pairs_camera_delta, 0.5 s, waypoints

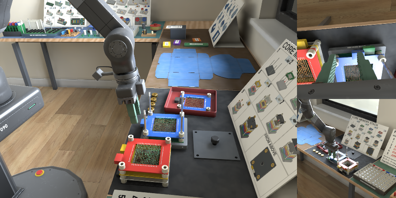R -40 50 734, 16 86 48, 14 -50 85, 38. Base. Camera 1241, -4 -86 -50

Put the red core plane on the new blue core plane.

position x=-45 y=+66 z=-136 rotation rx=+1.0 ry=-3.4 rz=+5.7 | base forward=+0 left=+0 turn_left=+0.0
